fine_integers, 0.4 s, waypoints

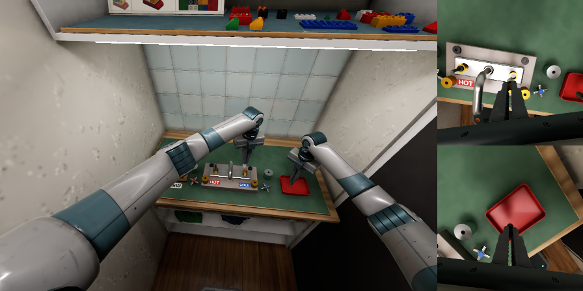R 661 -326 104, 0 0 -100, -72 -69 0, 6. L 697 -75 177, -1 0 -100, 29 -96 0, 6. Base. Camera 140 5 821, 71 7 -70, 9 -100 0
66098,-32558,10417,28881,-12347,30,636,69655,-7530,17725,-31062,-4638,103,628,0,0,0

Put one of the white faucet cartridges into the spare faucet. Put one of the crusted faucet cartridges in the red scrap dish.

66092,-32529,10439,28892,-12336,23,0,69749,-8703,14142,-31084,-4461,-31,0,4,4,-4
